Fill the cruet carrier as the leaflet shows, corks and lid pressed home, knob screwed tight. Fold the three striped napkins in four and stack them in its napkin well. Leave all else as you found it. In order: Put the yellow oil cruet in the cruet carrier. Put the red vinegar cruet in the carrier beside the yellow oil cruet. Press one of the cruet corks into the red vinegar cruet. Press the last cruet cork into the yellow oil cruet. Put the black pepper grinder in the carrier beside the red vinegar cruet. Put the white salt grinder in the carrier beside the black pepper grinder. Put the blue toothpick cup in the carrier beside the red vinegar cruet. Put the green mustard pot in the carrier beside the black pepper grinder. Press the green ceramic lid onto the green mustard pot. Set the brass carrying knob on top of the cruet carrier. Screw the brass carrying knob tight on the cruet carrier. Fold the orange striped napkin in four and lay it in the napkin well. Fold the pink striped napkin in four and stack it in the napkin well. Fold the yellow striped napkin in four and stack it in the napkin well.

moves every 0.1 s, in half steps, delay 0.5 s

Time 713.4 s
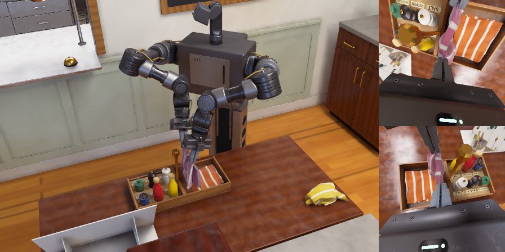C535 R484767597504573431409474468002e430682644 L493768572475597491591526532003e568680581

hold
hold
hold
hold
hold
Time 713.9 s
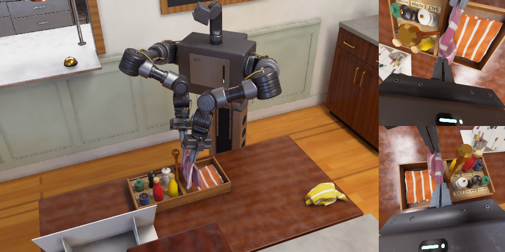C535 R484767597504573431409474468002e430682644 L493768572475597491591526532003e568680581

hold
hold
hold
hold
hold
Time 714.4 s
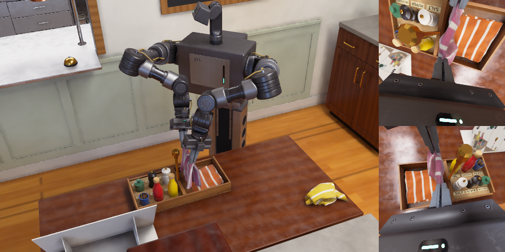C535 R484767597504573431409474468002e430682644 L493768572475597491591526532003e568680581

R497500500500500503500 L496500498
R493502498 L492500496500500503500
R485504495498500507500 L485502495498500507500
R478506493496500508500 L479506491495500510500
R477506491496500511500 L477508491496500511500
R478506493496500511500 L477508491496500511500
R478508493496500511500 L478508493496500511500
R481510493495500510500 L482510494495500510500
